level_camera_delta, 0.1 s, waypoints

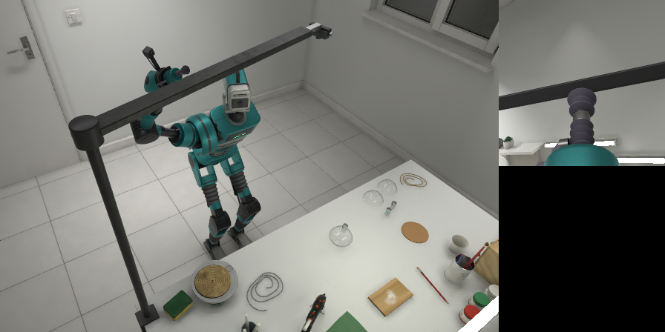R -157 496 924, 61 -57 -55, -66 0 -75, 40. Camera 1334, 2 68 74, 100 -3 0

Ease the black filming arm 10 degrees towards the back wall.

R531495472
